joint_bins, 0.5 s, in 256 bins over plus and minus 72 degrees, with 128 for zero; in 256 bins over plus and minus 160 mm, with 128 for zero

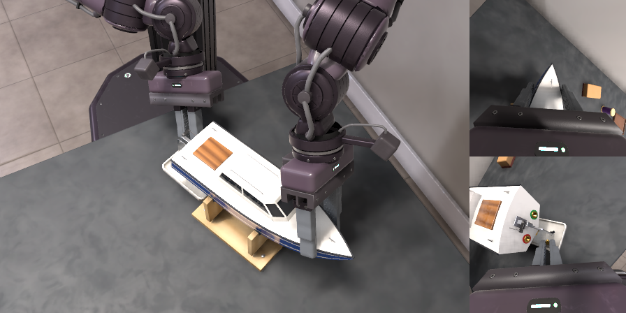R joints 42 -11 -76 75 -20 -70 -71, 460 263 26, 56 28 -78, -1 -94 -35, 7. L joints 66 74 -72 90 -56 -28 -12, 585 497 99, 50 27 -82, 85 -35 40, 55. Torso joints 721. Camera 915 474 781, -51 -16 -85, -31 95 1

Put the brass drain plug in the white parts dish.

128 128 128 128 128 128 128 52 128 128 128 128 128 129 128 191 128
